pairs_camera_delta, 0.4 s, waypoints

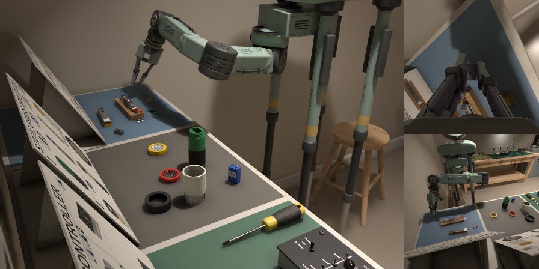R -244 -211 1503, -44 75 49, 89 42 15, 14. Camera 1404, 0 -89 -45

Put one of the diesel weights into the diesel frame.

position x=-3 y=-3 z=-16 rotation rx=+2.3 ry=-13.9 rz=+1.7 grip=-14
